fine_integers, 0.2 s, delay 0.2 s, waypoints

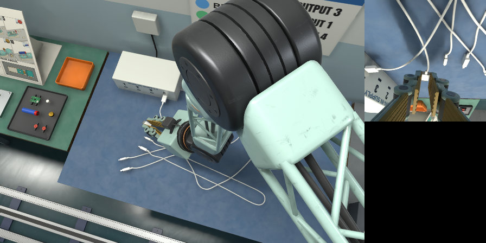R 744 -556 63, 68 -25 -69, 36 93 2, 15. Base. Camera 480 -255 1060, 15 -31 -94, -97 -21 -9
74389,-55573,6251,4402,22988,-1672,1486,0,0,0

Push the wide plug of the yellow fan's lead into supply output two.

76660,-56619,7251,8013,22200,-3463,813,5,0,-7
